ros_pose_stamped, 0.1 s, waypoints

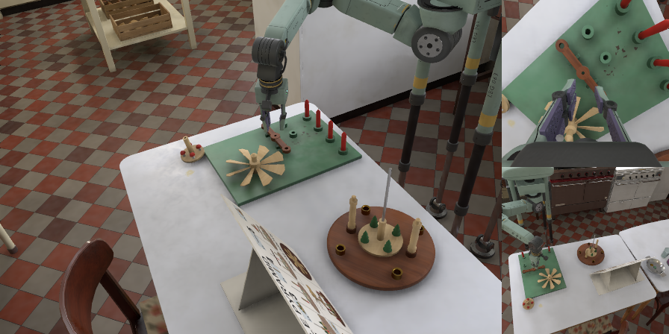R 697 -120 99, -6 -10 -99, -76 65 -2, 32. Base. Camera 1193 845 846, -30 -71 -64, -89 46 -9
pose: {position: {x: 0.6967, y: -0.1202, z: 0.0991}, orientation: {x: 0.417, y: -0.907, z: 0.034, w: 0.051}}
gripper: {position: 0.0323}
base: {forward: 0.0000, left: 0.0000, turn_left: 0.000}

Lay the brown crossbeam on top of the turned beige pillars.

pose: {position: {x: 0.7007, y: -0.1278, z: 0.1018}, orientation: {x: 0.306, y: -0.950, z: 0.027, w: 0.049}}
base: {forward: 0.0002, left: -0.0001, turn_left: 0.000}
